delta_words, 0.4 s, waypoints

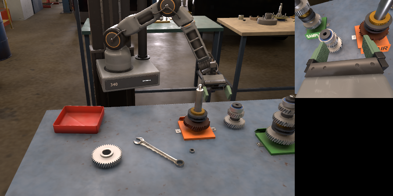R 309 522 1005, 10 38 -92, -99 0 -11, 94. Base. Camera 636, 0 47 88, 100 0 0

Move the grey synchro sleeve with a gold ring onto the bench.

R left 89 up 20 near 65 tipaway 1 cw 1 B500500500
